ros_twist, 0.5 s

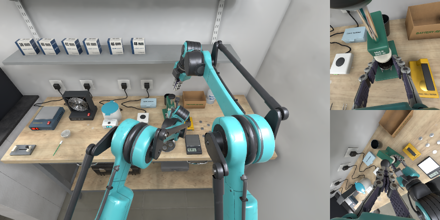R 748 -71 278, 30 18 -94, -82 -46 -35, 0. L 753 -56 63, 67 11 -73, 17 -99 0, 44. Camera 58 -2 812, 70 -1 -71, -2 -100 0

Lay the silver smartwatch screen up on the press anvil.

right_twist: {linear: {x: 0.000, y: 0.000, z: 0.000}, angular: {x: 0.00, y: 0.00, z: 0.00}}
right_gripper: {position: 0.000}
left_twist: {linear: {x: 0.009, y: 0.001, z: -0.013}, angular: {x: 0.00, y: 0.01, z: 0.00}}
left_gripper: {position: 0.084}
